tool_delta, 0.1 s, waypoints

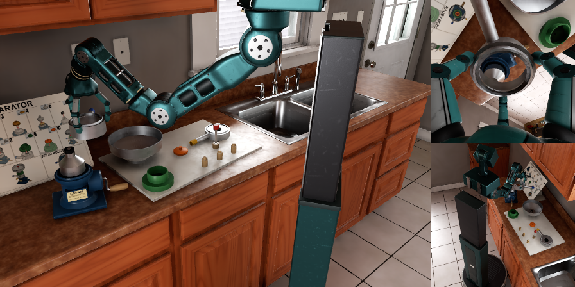R -409 490 1086, 0 100 0, 82 0 -57, 105, tips 0 -61 153, 52 30 153, -53 30 153. Base. Camera 752, 0 46 89, 100 -1 0

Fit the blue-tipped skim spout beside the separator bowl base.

R410515504500499475485t500519499i474484497m526484497 B500500501
